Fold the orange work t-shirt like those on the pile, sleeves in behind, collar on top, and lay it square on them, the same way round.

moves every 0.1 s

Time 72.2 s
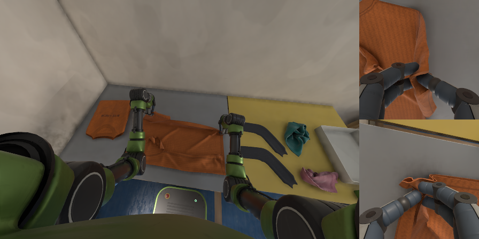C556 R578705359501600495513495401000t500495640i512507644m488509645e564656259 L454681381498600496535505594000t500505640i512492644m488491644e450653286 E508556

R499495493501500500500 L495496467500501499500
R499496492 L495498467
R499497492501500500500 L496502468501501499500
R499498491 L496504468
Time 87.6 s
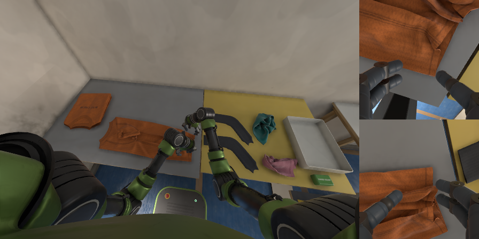C556 R523695354503600498592497461047t500467646i512532647m488532647e553655265 L512695316496600500599504513047t500533646i512469647m488469647e447660247 E508556

R492499503 B498493500
R493499502 B499494500
R494499501 B499495500
R496499501 B499496500
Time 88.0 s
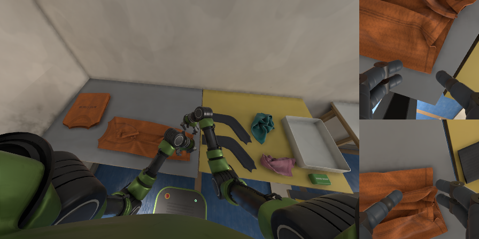C556 R520694355503600498592497461047t500467646i512532647m488532647e553654266 L512695316496600500599504513047t500533646i512469647m488469647e447660247 E508556

R497500500
B500499500
hold
hold
R500499499
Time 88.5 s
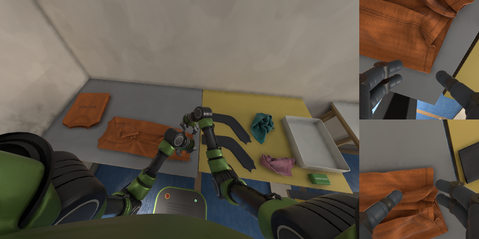C556 R520695355503600498592497461047t500467646i512532647m488532647e552654266 L512695316496600500599504513047t500533646i512469647m488469647e447660247 E508556

R500499499
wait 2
R498508499 L497508499
R495517499 L495517499
R494522499 L494522499
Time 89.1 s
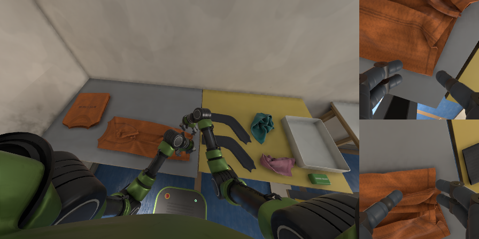C556 R519698355503600498592497461047t500467646i512532647m488532647e552654266 L511698316496600500599504513047t500533646i512469647m488469647e447660246 E508556

R493521499 L494521499
R494519500 L494519499
R495518499 L495518499
R496515499 L496516499
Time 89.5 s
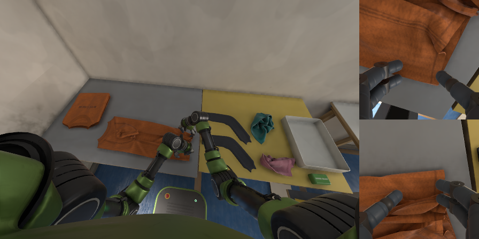C556 R517705355503600498592497461047t500467646i512532647m488532647e552654266 L509705316496600500599504513047t500533646i512469647m488469647e445660243 E508556

R496513499501500500500 L497514499
R498511499 L498511499
R499510500 L499509499
R500508499 L499508500
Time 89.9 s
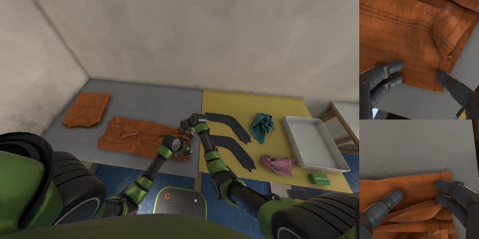C556 R516710355503600499592497461047t500467646i512532647m488532647e552654265 L508710316496600500599504513047t500533646i512469647m488469647e445659242 E508556

R500506499 L500506500
R500504499 L500504499
hold
R500502500500499500500t500499500 L500502499
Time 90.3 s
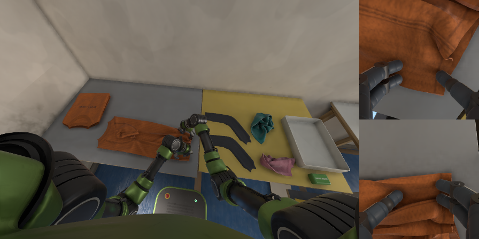C556 R516711356503600499592497461047t500468645i512532647m488532647e552654266 L508711317496600500599504513047t500533646i512469647m488469647e445659243 E508556

R501502502
R501502505500497499500
R501502507500496499500t500498500 Lt500501500
R500502509500495500500
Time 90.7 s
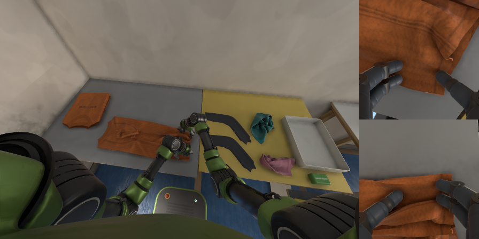C556 R516711358503600499593497465047t500468645i512532647m488532647e551654268 L508711317496600500599504513047t500533645i512469647m488468647e445659243 E508556

R500502511500495500500
R501501512500495500500
R501501511500495499500t500498501 Lm500499500
R501501511500495499500
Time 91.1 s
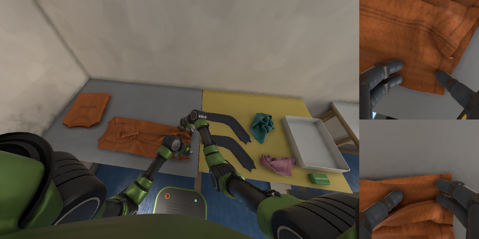C556 R516711362503600499596497471047t500467645i512532647m488532647e551652273 L508711317496600500599504513047t500533645i512469647m488468647e445659243 E508556

R500501511500495500500t500498501
R500502512500495500500
R500502512500494500500i500501499m500500499
R501502512500494499500
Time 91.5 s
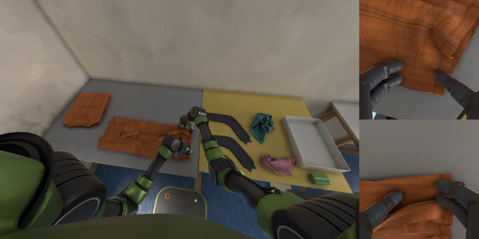C556 R516711367503600499597497477047t500467646i512532646m488532646e550649278 L508711317496600500599504513047t500533645i512469647m488468647e445659243 E508556

R501501511500495499500 Lt500502500m500500499
R501502510500495499500
R501502509500496500500i500500501m500500501
R501502507500497500500 Lm500500501
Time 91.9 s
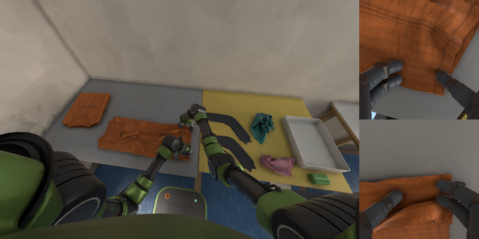C556 R516711370503600500598497483048t500467646i512533646m488532646e549646283 L508711317496600500599504513048t500533645i512469647m488468646e445659243 E508556

R501502505500498499500 Lt500501501m500500501
hold
Rm500501500
Ri500499500
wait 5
Lt500502501
hold
hold
R500502500t500503500i500497500m500498500 Lt500499500i500501500m500502500
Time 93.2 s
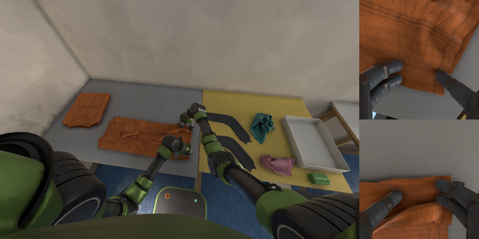C556 R516711371503600500599497485048t500467646i512532647m488532647e549645285 L508711317497600500599503513048t500533646i512469647m488468647e445659243 E508556

Rt500511497i500491498m500492498 L499502499t500497500i500503500m500503500
R499502500t500522493i500483496m500483496 Lt500489497i500508498m500508498
Rt500531487i500476492m500475492 L498501498t500477493i500517496m500516496
R499500499t500523491i500481494m500480494 L498501498t500468487i500524492m500524492
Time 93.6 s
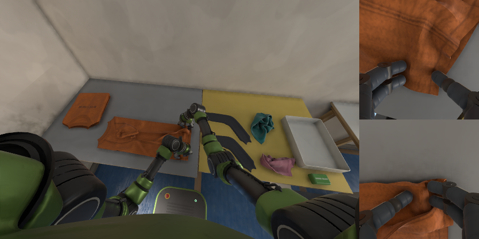C556 R515712371503600500599497485011t500488639i512516643m488516643e549645285 L508712316496600500599504513028t500522643i512477645m488477645e445659242 E508556

R499499499t500511496i500489497m500489497 L498500498t500477490i500519494m500519494
R498499499t500500502i500499501m500498501 Lt500491498i500510498m500510498
Rt500490506i500506503m500506503 L498499499t500500503i500504501m500503501
Rt500483507i500512504m500511504 Lt500504504i500500501m500499502
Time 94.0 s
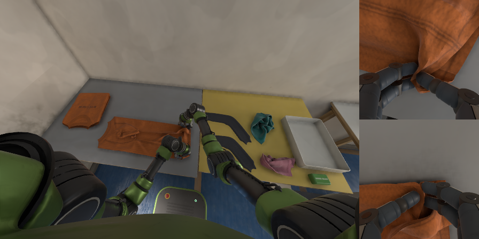C556 R515712371504600500599496485004t500491640i512512643m488513643e548645285 L507712316496600500599504513000t500505638i512490643m488490642e445659242 E508556

R499500499t500485507i500510504m500510504 L498500499500500501500t500512506i500494503m500493503
R498500499t500489504m500507503 Lt500516506i500489504m500489504
R498500499500500499500t500495502m500503501 Lt500512504i500491503m500491503
R498501499t500506499i500494499m500495499 L499500499t500506502
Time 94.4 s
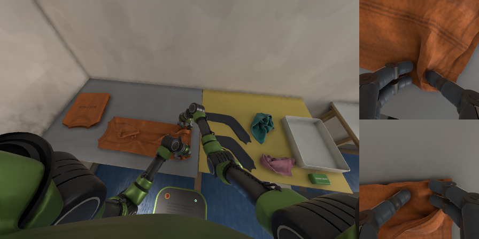C556 R514711372504600500599496484026t500479645i512522647m488522647e548645285 L506712316495600500599505513020t500519645i512482646m488482646e444659242 E508556

Rt500515495i500487496m500488496 L498500499t500501501i500499500m500499500
R498501499t500524489i500480492m500480493 L498500499499500501500t500495499i500505499m500505499
R499501499500500499500t500524487i500479491m500479491 Lt500487495i500511497m500511497
R498500499t500514493i500487495m500486495 L499500499t500478489i500518493m500518493
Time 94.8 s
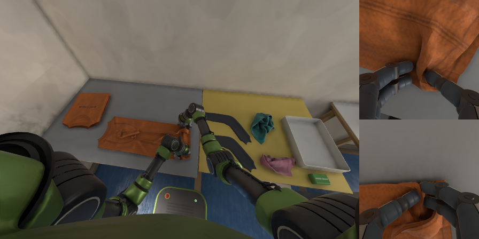C556 R514712371505600500599495484001t500493640i512510643m488511643e548644285 L506712316495600499599505513017t500517644i512483646m488483646e445659242 E508556

R498499499500500499500t500512495i500489496m500487496 Lt500475486i500521491m500521491
R498499500t500513494i500488496 L498500499500500501500t500483491
R499500500t500517491i500485494m500484493 Lt500486493i500515494m500513495
R499501500500500499500t500519490i500484493m500482492 Lt500485492i500516493m500514494
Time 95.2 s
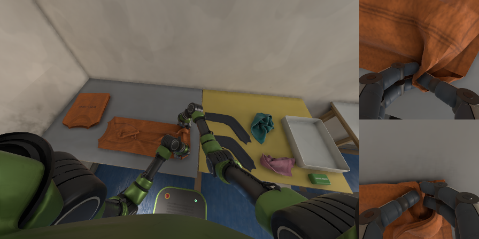C556 R513712372506600499599494485000t500492641i512509644m488511644e547644286 L505712316494600499599506513000t500504639i512492643m488493643e445659242 E508556

R498501499t500520489i500483492 L499500499500500501500t500484492
R498501499m500481491 Lt500483491i500517492m500515493
R498501499500500499500t500521488i500482491m500480491 L498501499m500516492
R499502499 L499501499500500501500t500482490i500519491
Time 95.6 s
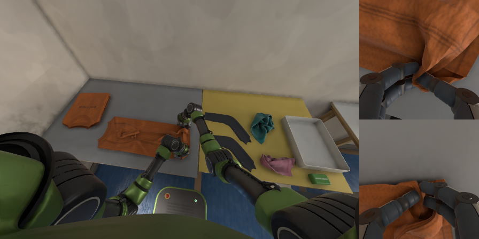C556 R512712372507600499599493485000t500493641i512509644m488511644e547644286 L505712316493600499599507513000t500504640i512492644m488493643e445659242 E508556

R499502499 L498501499m500517492
R499502499500500499500 L499500499500500501500
R499502499 L499500499500500501500
R499502499 L499500499m500517491
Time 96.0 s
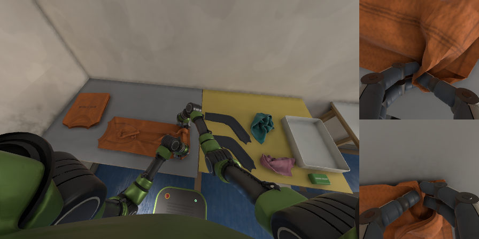C556 R512712372508600499598492485000t500493641i512509644m488511644e546643287 L504712316492600499599508513000t500504640i512492644m488494644e445659242 E508556

Lt500481489
hold
hold
Li500519490
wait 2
R499499499 L500497500
R499496499 L499494500
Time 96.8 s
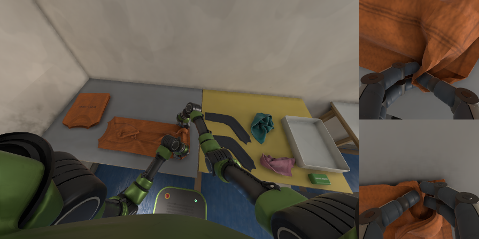C556 R512712372508600499598492485000t500493641i512509644m488511644e546643287 L504712316491600499599509513000t500504640i512492644m488494644e445659242 E508556

R498489499 L498487500
R497482499 L497481499
R495476500500501501500 L495476499
R493474500 L493474499500499500500
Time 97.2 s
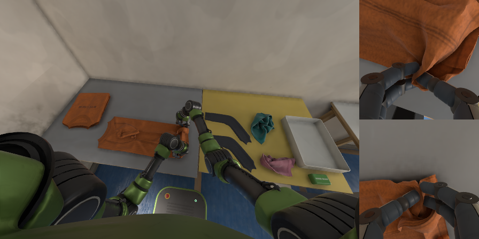C556 R510705372508600499598492484000t500493641i512509644m488511645e546643286 L503705316491600499599509513000t500504640i512492644m488494644e445659241 E508556

R492473501 L491474500500499499500
R490474501 L490475500
R489476501500501501500 L489477501
R488477501 L488478501500499500500
